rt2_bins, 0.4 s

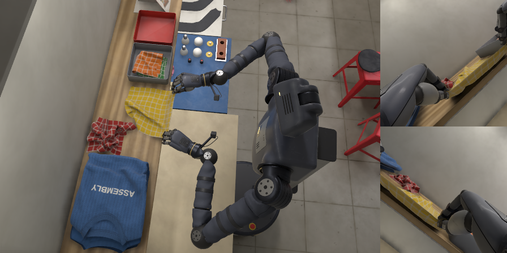R 521 -213 461, 69 23 -69, 65 23 73, 0, tips 14 39 125, 18 50 125, 2 48 126, -13 46 122, -27 49 109. L 505 11 461, 68 -23 -69, -65 24 -72, 0, tips 13 -44 125, 17 -53 126, 3 -51 127, -12 -45 120, -27 -49 109. Base. Camera 326 510 1784, 6 -39 -92, -98 -19 1

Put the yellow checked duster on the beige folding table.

0 122 124 152 122 147 137 255 128 128 128 128 128 128 128 128 128 128 128 128 128 128 128 123 124 152 133 145 134 255 128 128 128 128 128 128 128 128 128 128 128 128 128 128 128 128 128 128
